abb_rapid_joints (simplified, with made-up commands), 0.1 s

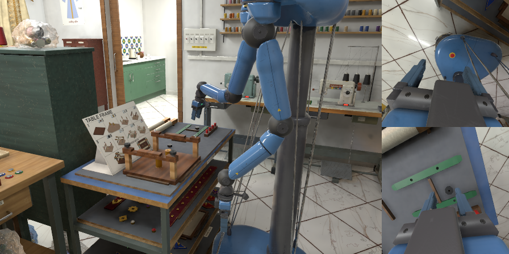R joints 50 15 82 5 -84 -23, 417 -582 883, 21 -11 -97, -45 -89 0, 49. L joints 1 -23 69 0 -46 -1, 176 216 623, 0 0 -100, 0 -100 0, 94. Torso joints 777. Base. Camera 154 1357 1436, 14 -94 -30, -99 -15 0
T_ROB_R: MoveAbsJ [49.8,14.8,82.0,5.4,-84.0,-23.1], v10, fine, tool0;
T_ROB_R: g_MoveTo 48.7;
T_ROB_L: MoveAbsJ [0.7,-23.2,69.5,0.2,-46.0,-0.9], v10, fine, tool0;
T_ROB_L: g_MoveTo 94.0;
Set_torso [776.6];
Set_base [0.0,0.0,0.0];

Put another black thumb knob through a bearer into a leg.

T_ROB_R: MoveAbsJ [50.7,14.7,78.6,5.3,-80.6,-23.6], v200, fine, tool0;
T_ROB_L: MoveAbsJ [0.7,-23.2,69.4,0.2,-46.0,-1.0], v10, fine, tool0;
Set_base [0.0,0.1,0.0];
